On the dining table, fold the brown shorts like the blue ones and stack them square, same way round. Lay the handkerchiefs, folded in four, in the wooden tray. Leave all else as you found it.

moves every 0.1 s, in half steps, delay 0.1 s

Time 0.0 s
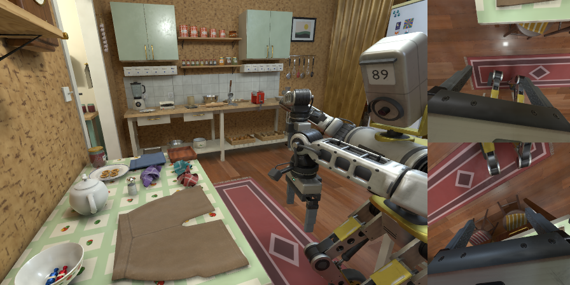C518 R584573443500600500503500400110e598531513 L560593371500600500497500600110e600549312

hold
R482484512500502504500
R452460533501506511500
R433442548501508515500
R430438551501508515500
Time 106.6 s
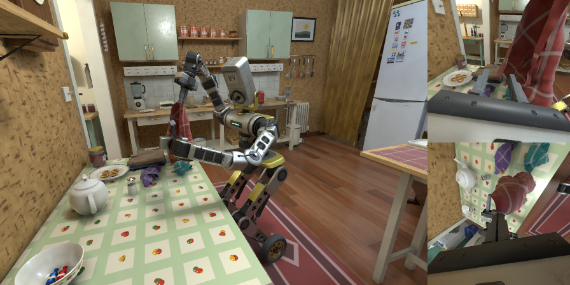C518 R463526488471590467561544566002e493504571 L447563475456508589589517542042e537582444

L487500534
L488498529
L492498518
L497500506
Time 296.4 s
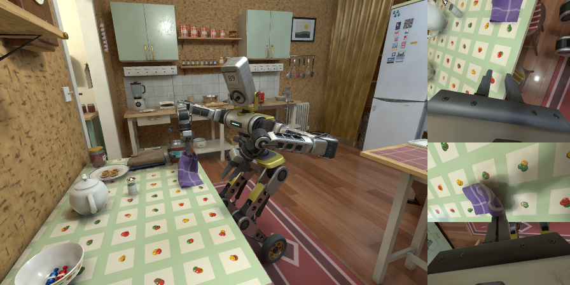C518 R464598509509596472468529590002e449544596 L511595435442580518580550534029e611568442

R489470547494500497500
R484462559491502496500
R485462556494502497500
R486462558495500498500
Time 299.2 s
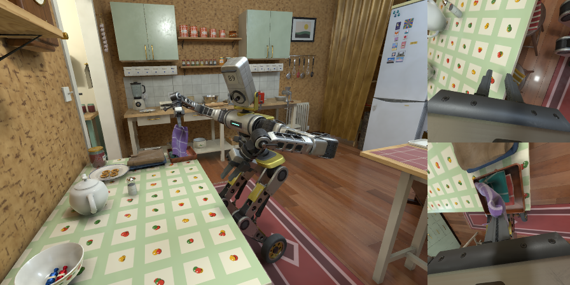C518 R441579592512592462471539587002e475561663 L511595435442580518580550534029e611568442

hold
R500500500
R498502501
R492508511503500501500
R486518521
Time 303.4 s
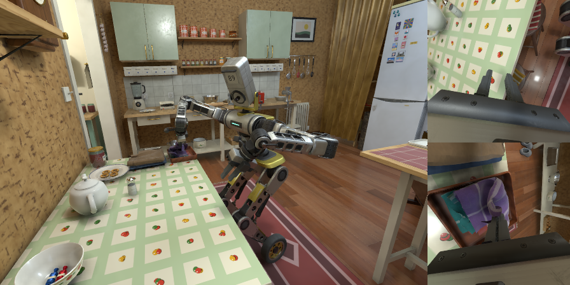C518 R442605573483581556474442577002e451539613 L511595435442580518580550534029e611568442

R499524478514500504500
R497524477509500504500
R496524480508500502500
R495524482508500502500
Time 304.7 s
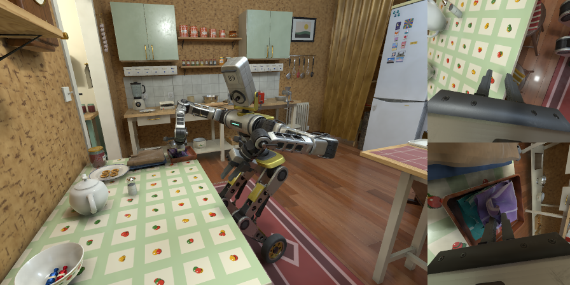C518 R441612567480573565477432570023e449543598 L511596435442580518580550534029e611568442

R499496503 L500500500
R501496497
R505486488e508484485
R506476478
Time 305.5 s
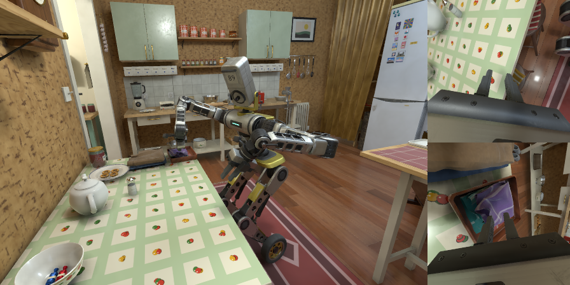C518 R442606563480573565477432570022e451537594 L511596435442580518580550534029e611567442

R506476477486498499500e516468500
R506478474478496498500
R506476474476496497500
R505476472475498495500
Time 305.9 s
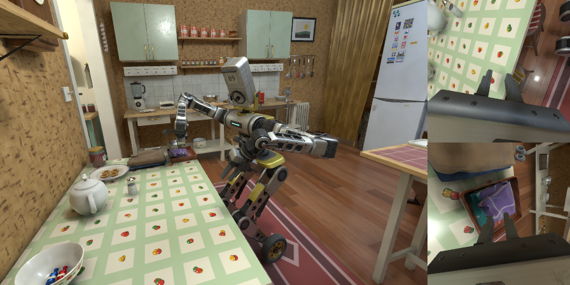C518 R443601558479579558475438575022e454532593 L511596435442580518580550534029e611568442

R505476472475498495500
R506478474476496497500
R508478473476496497500
R506480477478498498500
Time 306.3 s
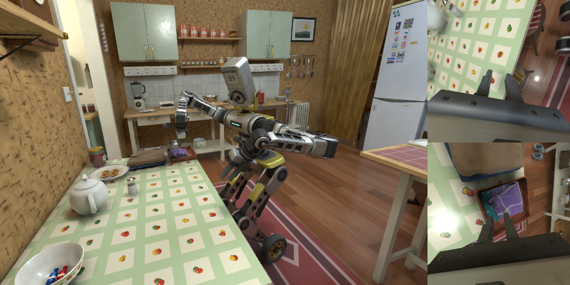C518 R445596552480588542472454584022e455529599 L511596435442580518580550534029e611568442

hold
R501498497
hold
hold
R525484500500500496503
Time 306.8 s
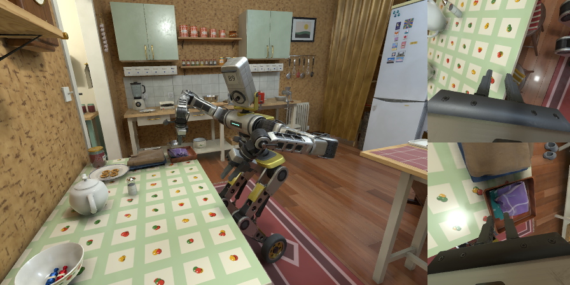C518 R445593549480592533471462588022e455529601 L511596435442580518580550534029e611568442

R550468500499502494505
R564460500498504492500
R562462501500504491503
R562462501500502491500
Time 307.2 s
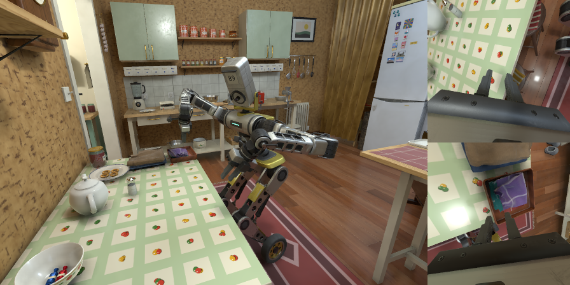C518 R454588549484593533471464589027e457526602 L511596435442580518580550534029e611568442

R557462501501502493500
R537476501
hold
hold
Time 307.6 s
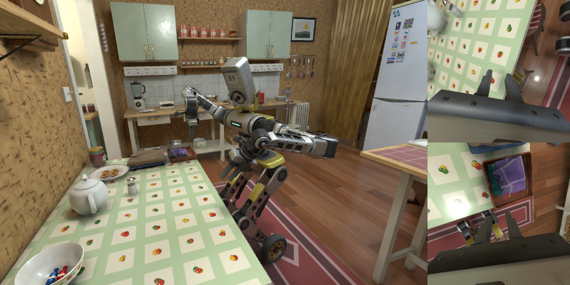C518 R465581549489594533471465589030e459522601 L511596435442580518580550534029e611568442

hold
R478524505510500501500
R458546511519500506500e492514473
R450558513524500507500
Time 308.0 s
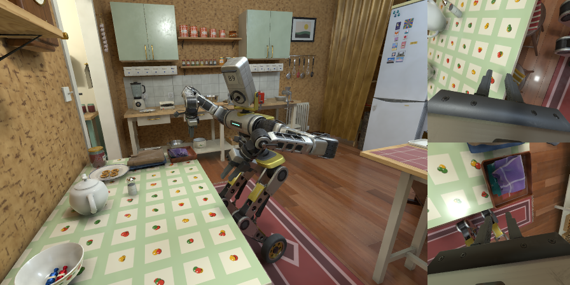C518 R463582549489593535471463588030e459523601 L511595435442580518579550534029e611568442

R451556515525500509500
R451556515525500509500
R450556513525500509500
R450554513523500508500
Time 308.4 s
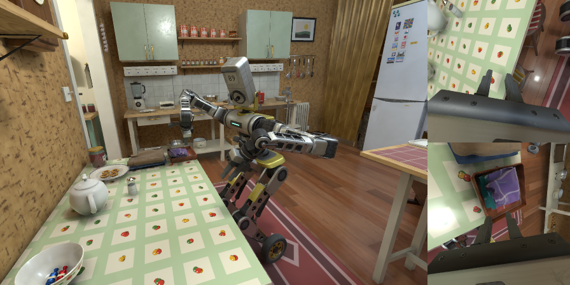C518 R453594552484584552473446580030e456528593 L511596435442580518580550534029e611568442

R453556514523500508500
R465562523
R480566531
R493544524
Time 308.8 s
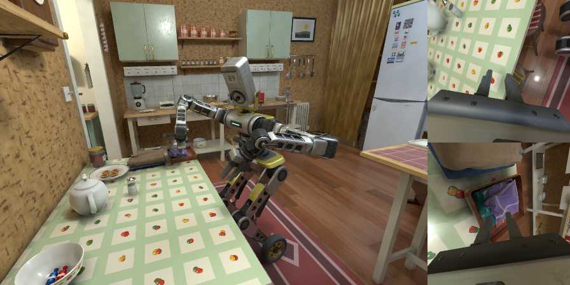C518 R444607556481574564477433570030e453536586 L511596435442580518580550534029e611568442

hold
R500500500
hold
R500502500500500500497
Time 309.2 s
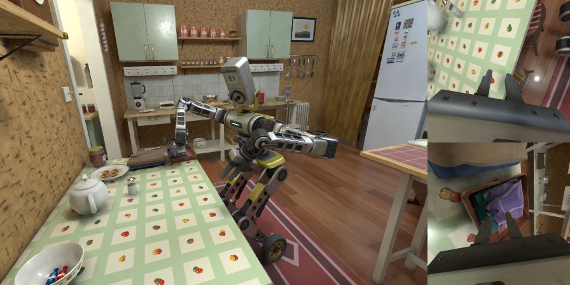C518 R443613559480574564477433571030e452538588 L511596435442580518580550534029e611568442

R500512504
R501522511
R499522514
R499514514
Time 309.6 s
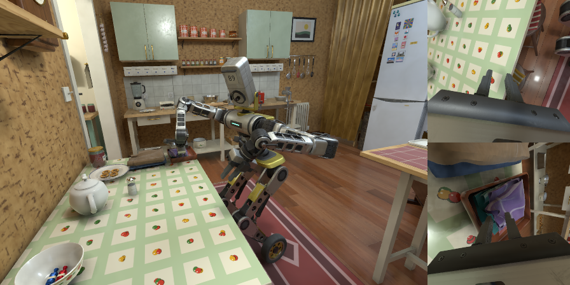C518 R443615560480574564477433571027e451539588 L511596435442580518580550534029e611568442

R498506513
R497500511
R497500504
R501504497500500500494
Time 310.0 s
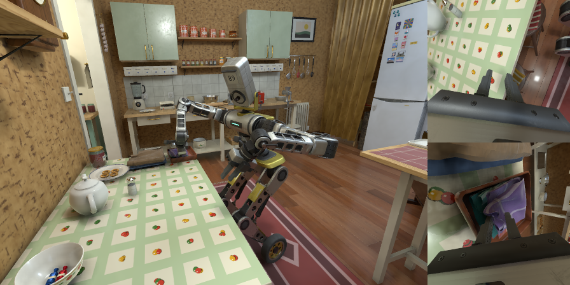C518 R442617563480574564477433571027e451540591 L511596435442580518580550534029e611568442

R502506495
R502506495500500500493
R503504494
R503504494500500500495
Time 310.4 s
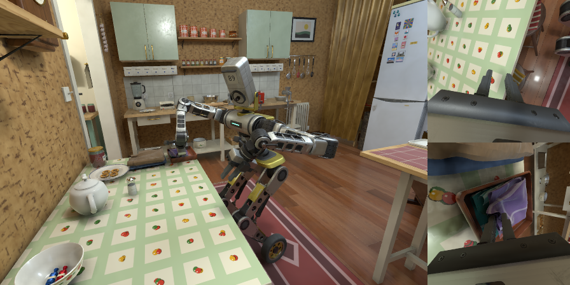C518 R442618562480574564477433571014e451541590 L511596435442580518580550534029e611568442

R502504495
R502504495500500500497
hold
R501502497500500500506
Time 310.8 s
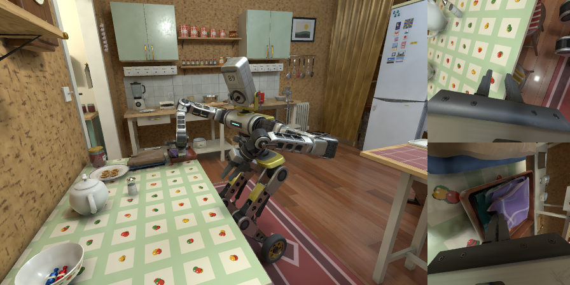C518 R443618561480574564477433571002e451541588 L511596435442580518580550534029e611568442

R500502500500500500495
hold
hold
hold
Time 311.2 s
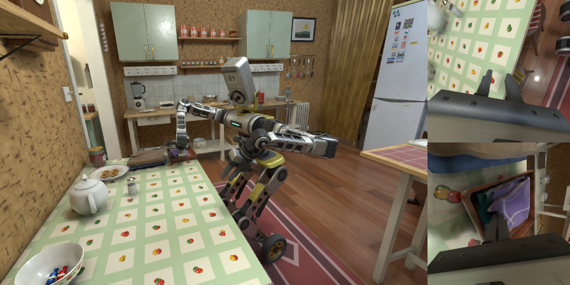C518 R443619561480574564477433571002e451542588 L511596435442580518580550534029e611568442

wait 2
R498486501
R495472503
R493466504
R493468504
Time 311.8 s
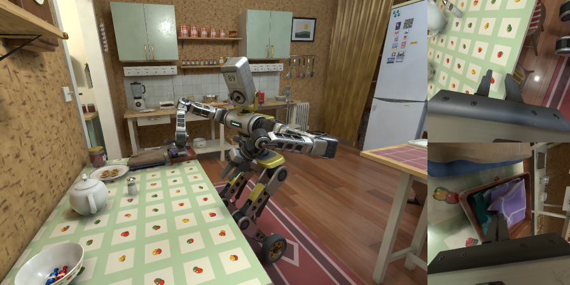C518 R442615561480574564477433571002e451540589 L511596435442580518580550534029e611568442

R493466508503500501500e508476507
R491462514506500503500
R491462516508500502500
R490466515507500501500
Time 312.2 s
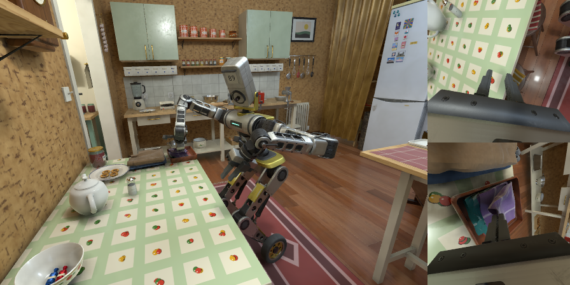C518 R441607563479572566477431569002e453535591 L511596435442580518580550534029e611568442

R493478508505500502500
R497492504
hold
hold
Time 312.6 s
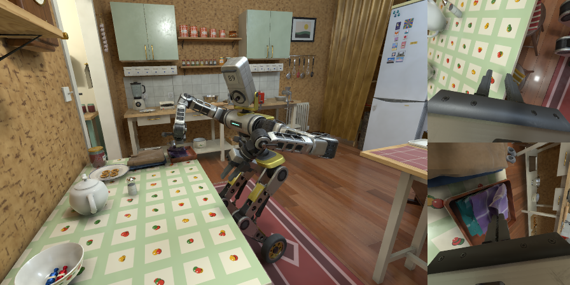C518 R440604565479570568478429567002e453533592 L511596435442580518580550534029e611568442

R504508498
R506516494
R506520494
R504518495
R501520493497500499500
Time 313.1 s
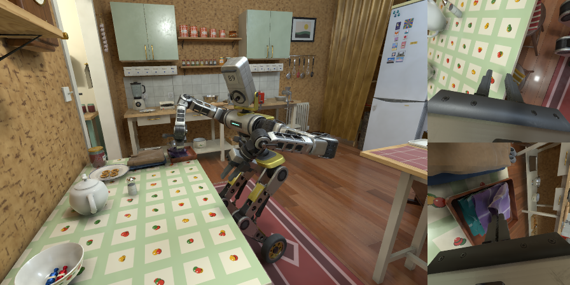C518 R440606564479570568478429567002e453535591 L511596435442580518580550534029e611568442

R496522488
R493524488497500499500
R492524489
R493522490497500499500
